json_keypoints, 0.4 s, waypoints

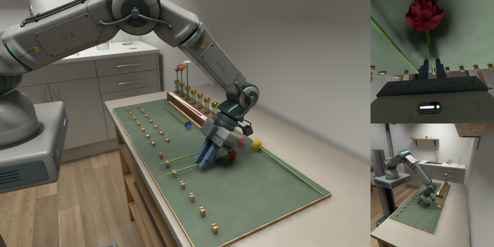R 540 -127 855, -57 -7 -82, 12 -99 0, 17. Base. Camera 312 -679 1273, 28 85 -44, 95 -33 -2
{"arm": {"points": [608.5, -118.9, 953.1, 537.6, -109.1, 855.0, 542.2, -145.9, 855.0]}, "base": [0.0, 0.0, 0.000]}

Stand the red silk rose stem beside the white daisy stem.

{"arm": {"points": [608.5, -118.9, 953.0, 538.7, -117.5, 854.8, 541.2, -137.4, 854.8]}}
